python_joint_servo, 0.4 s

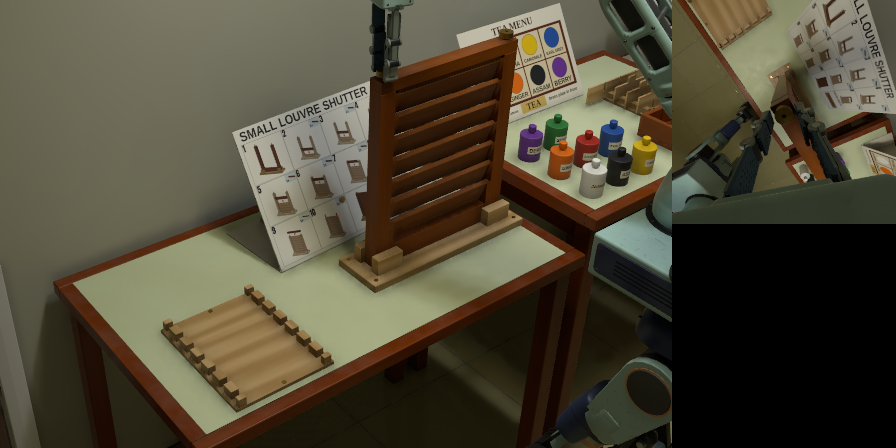R joints -35 33 -16 63 8 86 125, 542 249 456, 0 -1 -100, 97 -25 0, 37. Torso joints 387. Base. Camera -685 1302 1169, 66 -51 -55, -61 -80 1
arm.servo_j([-0.617, 0.567, -0.284, 1.095, 0.148, 1.503, 2.184])
arm.gripper.move(0.037)
torso.move(0.387)
base.move(0.000, 0.000, 0.000)

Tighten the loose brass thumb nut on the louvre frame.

arm.servo_j([-0.521, 0.552, -0.112, 1.103, 0.053, 1.489, 1.333])
